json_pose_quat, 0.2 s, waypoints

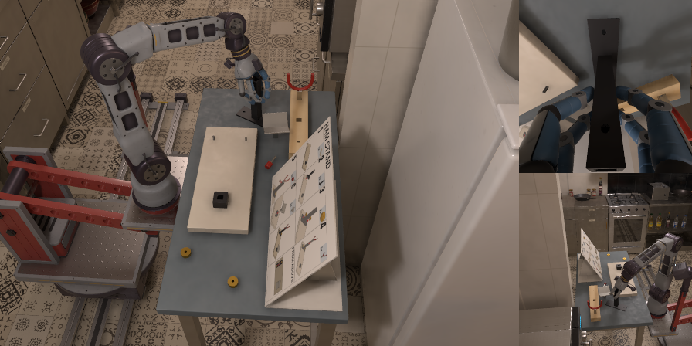R 678 153 104, 35 -20 -92, 49 87 0, 24, tips 18 -20 147, 18 20 148, -18 13 147, -18 -13 147. Base. Camera 784 -1029 1121, -6 64 -76, 100 7 -2
{"arm": {"position": [0.678, 0.153, 0.104], "rotation": [0.199, 0.248, 0.947, -0.052], "gripper": 0.024, "thumb": [0.018, -0.020, 0.147], "index": [0.018, 0.020, 0.148], "middle": [-0.018, 0.013, 0.147], "ring": [-0.018, -0.013, 0.147]}, "base": [0.000, 0.000, 0.000]}

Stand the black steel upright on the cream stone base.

{"arm": {"gripper": 0.022, "thumb": [0.018, -0.019, 0.147], "index": [0.018, 0.019, 0.147], "middle": [-0.018, 0.007, 0.147], "ring": [-0.018, -0.007, 0.147]}}
